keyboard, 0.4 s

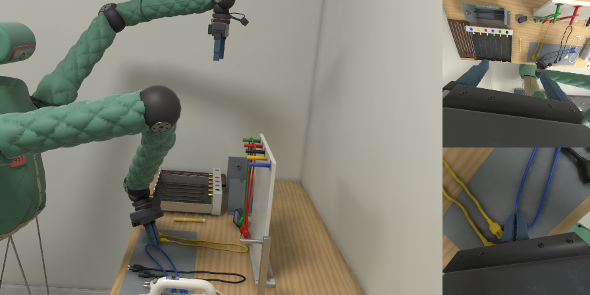R -166 739 1538, 39 88 -26, -55 0 -83, 5. L 0 119 1828, 0 100 0, -13 0 -99, 110. Camera 760, 2 25 97, 100 -8 0

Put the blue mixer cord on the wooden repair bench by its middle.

R> f1 x5 L> s1
